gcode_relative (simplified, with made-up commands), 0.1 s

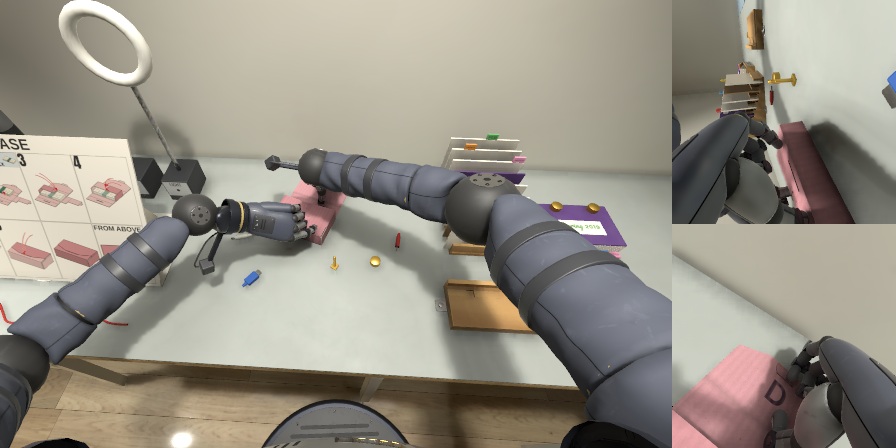R 680 10 798, 4 -1 -100, 97 -24 5, 20, tips 16 22 106, 17 71 107, 6 44 75, -10 40 66, -21 39 59. L 544 79 845, 68 -31 -66, 40 91 -1, 51, tips 11 -2 125, 14 -92 125, 6 -43 73, -10 -41 65, -22 -39 59. Base. Camera 123 -2 1408, 59 -2 -81, -3 -100 0

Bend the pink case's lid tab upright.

T1 G91 G1 X0.3 Y0.2 Z0.3 A-0.1 B0.5 C0.0 S21.0
T2 G91 G1 X0.0 Y0.0 Z0.0 A0.0 B0.0 C0.0 S52.5
